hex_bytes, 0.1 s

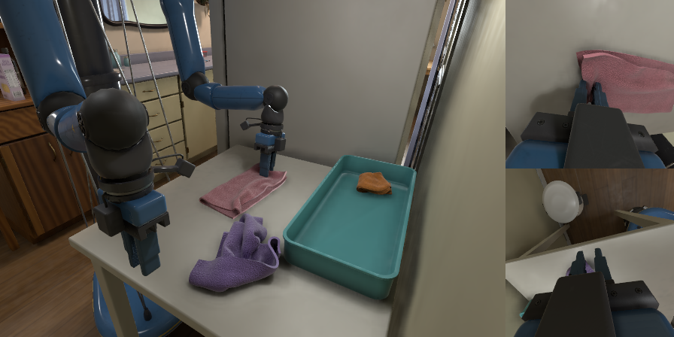R -168 325 326, 1 100 -5, -81 4 59, 20. L 44 403 775, -9 99 -14, -59 -17 -79, 15. Base. Camera 1218, 0 45 89, 100 0 0

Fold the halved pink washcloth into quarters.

800800800800800800C86800800800800800800ECB800800800
